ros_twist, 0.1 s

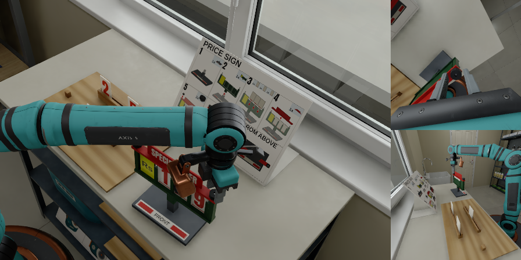R 481 -524 1082, 0 0 -100, -46 -89 0, 36. Camera -50 -855 1954, 54 42 -73, 66 -75 6

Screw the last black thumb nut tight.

twist: {linear: {x: 0.000, y: 0.002, z: 0.139}, angular: {x: 0.00, y: 0.00, z: 0.00}}
gripper: {position: 0.036}
